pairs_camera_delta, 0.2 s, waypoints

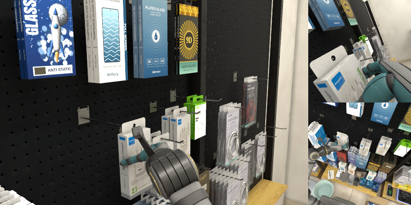R -35 122 655, -70 21 68, 65 -18 73, 72, tips 11 -5 105, 18 79 106, 4 79 105. Camera 1510, -2 -98 -18

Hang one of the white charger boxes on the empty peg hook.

position x=-6 y=+2 z=+6 rotation rx=+0.1 ry=-0.1 rz=+0.1 grip=-15 thumb thumb_x=+1 thumb_y=+35 thumb_z=+1 index index_x=-1 index_y=-23 index_z=-1 middle middle_x=+0 middle_y=-14 middle_z=-1
